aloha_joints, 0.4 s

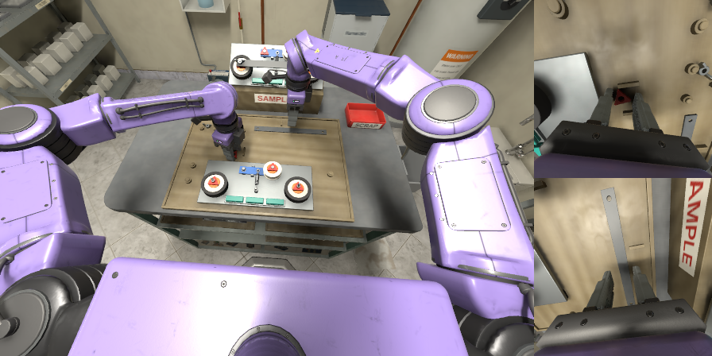R joints 107 5 60 54 92 94 -76, 617 -46 72, 0 0 -100, 100 -1 0, 36. L joints 98 41 75 103 -57 -95 -20, 495 145 24, 0 0 -100, 94 -33 0, 36. Torso joints 727. Base. Head 4 61. Camera 116 5 545, 48 3 -88, 7 -100 0
[1.717, 0.721, 1.314, 1.792, -0.994, -1.665, -0.352, 0.39, 1.860, 0.085, 1.055, 0.939, 1.606, 1.649, -1.335, 0.38, 0.727, 0.000, 0.000, 0.000, 0.071, 1.066]

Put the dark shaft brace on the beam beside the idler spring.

[1.715, 0.718, 1.317, 1.792, -0.999, -1.665, -0.385, 0.00, 1.860, 0.085, 1.055, 0.939, 1.606, 1.648, -1.335, 0.38, 0.727, 0.000, 0.000, 0.000, 0.071, 1.065]
